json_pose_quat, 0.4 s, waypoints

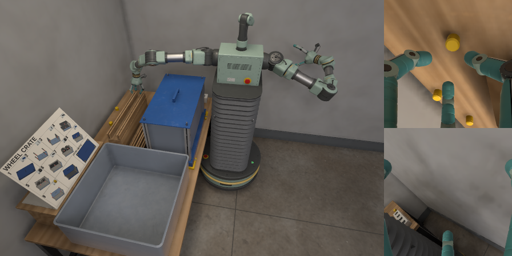R 332 -411 1042, 70 70 -13, 27 -43 -86, 142, tips 0 -82 146, 71 41 146, -71 41 146. L 99 807 744, 0 17 -99, -1 -99 -17, 48, tips 0 32 147, 27 -16 147, -27 -16 147. Base. Camera -1477 14 1892, 72 15 -68, 19 -98 -3
{"right": {"position": [0.332, -0.411, 1.042], "rotation": [0.523, -0.747, 0.097, -0.400], "gripper": 0.142, "thumb": [0.000, -0.082, 0.146], "index": [0.071, 0.041, 0.146], "middle": [-0.071, 0.041, 0.146]}, "left": {"position": [0.099, 0.807, 0.744], "rotation": [0.085, -0.996, 0.007, 0.000], "gripper": 0.048, "thumb": [0.000, 0.032, 0.147], "index": [0.027, -0.016, 0.147], "middle": [-0.027, -0.016, 0.147]}, "base": [0.000, 0.000, 0.000]}

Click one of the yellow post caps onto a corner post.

{"right": {"rotation": [0.522, -0.747, 0.097, -0.400], "thumb": [0.000, -0.083, 0.147], "index": [0.071, 0.041, 0.147]}, "left": {"position": [0.100, 0.810, 0.661], "rotation": [0.085, -0.996, 0.006, -0.004], "index": [0.028, -0.016, 0.146]}, "base": [0.000, 0.000, -0.001]}
